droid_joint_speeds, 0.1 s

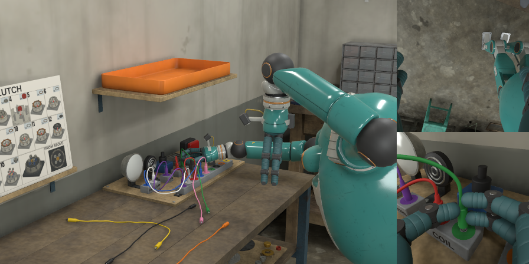R joints 36 47 -7 71 -63 20 -163, 694 -391 70, 93 34 -14, 35 -94 3, 3, tips 0 -11 130, 12 7 131, -12 10 132. L joints 114 126 -59 134 -50 107 -48, 232 371 325, 0 0 -100, 0 -100 0, 126, tips 0 75 145, 12 -74 147, -12 -74 147. Torso joints 443. Base. Camera 77 1616 752, 25 -93 -26, -97 -26 0

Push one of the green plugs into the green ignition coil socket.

[0.00, -0.16, 0.12, -0.15, 0.05, 0.11, -0.25, 1.00, 0.000, 0.015, -0.020, 0.000, -0.015, -0.015, 0.000, -0.019, -0.014, -0.01, -0.02, 0.00, 0.00, 0.00, 0.00, 0.01, 0.00, 0.000, 0.000, 0.000, 0.000, 0.000, 0.000, 0.000, 0.000, 0.000, 0.000, 0.000, 0.000, 0.00]
